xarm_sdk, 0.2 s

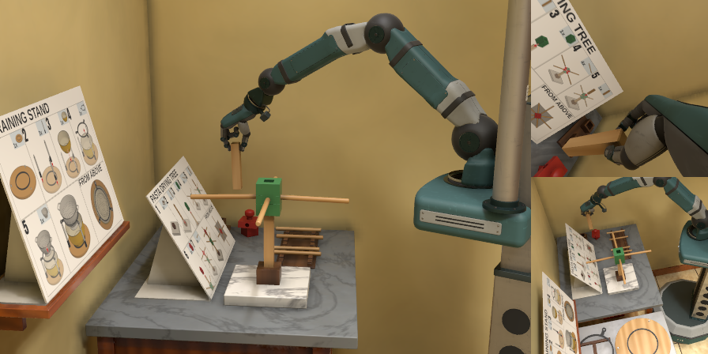R 758 -6 292, 13 -30 -94, 92 39 0, 9, tips 15 31 124, 16 65 125, 6 45 63. Base. Camera -436 1697 754, 52 -81 -26, -84 -54 0
arm.set_servo_cartesian([757.8, -6.4, 292.3, 179.7, 19.2, 113.1])
arm.set_gripper_position(80)
arm.move_thumb(15.0, 30.8, 124.0)
arm.move_index(15.6, 64.8, 125.2)
arm.move_middle(6.5, 44.8, 63.0)
base.move(0.0, 0.0, 0.0)

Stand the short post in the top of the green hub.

arm.set_servo_cartesian([759.8, -6.3, 290.7, 179.8, 19.2, 113.1])
arm.set_gripper_position(0)
arm.move_thumb(15.7, 41.7, 121.0)
arm.move_index(16.5, 54.5, 122.3)
arm.move_middle(6.5, 44.3, 63.1)
base.move(-17.9, 0.0, 0.0)
